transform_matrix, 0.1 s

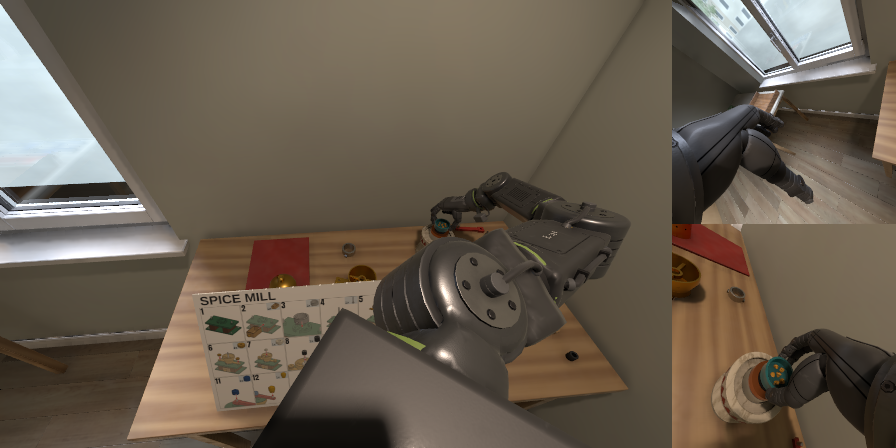R 107 -733 1000, 0 0 -100, 98 -18 0, 37, tips 13 15 104, 20 65 105, 5 65 105, -9 35 47, -18 35 43. L 462 225 1388, 0 0 -100, -100 0 0, 81, tips 13 10 103, 18 -89 104, 3 -90 105, -11 -90 102, -24 -88 86. Base. Head -59 46. Camera 93 -71 1584, 36 -60 -72, -85 -52 0
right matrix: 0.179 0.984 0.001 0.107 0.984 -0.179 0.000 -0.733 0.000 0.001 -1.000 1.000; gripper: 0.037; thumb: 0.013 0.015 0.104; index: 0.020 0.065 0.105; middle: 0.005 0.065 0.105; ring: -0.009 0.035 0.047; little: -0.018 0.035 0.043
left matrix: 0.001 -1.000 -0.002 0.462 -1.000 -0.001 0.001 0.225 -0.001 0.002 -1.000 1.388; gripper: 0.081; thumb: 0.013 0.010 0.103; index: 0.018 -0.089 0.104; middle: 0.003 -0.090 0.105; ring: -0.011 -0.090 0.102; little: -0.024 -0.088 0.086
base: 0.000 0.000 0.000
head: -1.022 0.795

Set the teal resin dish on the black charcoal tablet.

right matrix: 0.178 0.984 0.000 0.106 0.984 -0.178 0.000 -0.732 0.000 0.000 -1.000 0.993; gripper: 0.022; thumb: 0.014 0.032 0.101; index: 0.019 0.055 0.103; middle: 0.005 0.055 0.102
left matrix: 0.001 -1.000 -0.001 0.462 -1.000 -0.001 0.000 0.225 0.000 0.001 -1.000 1.388
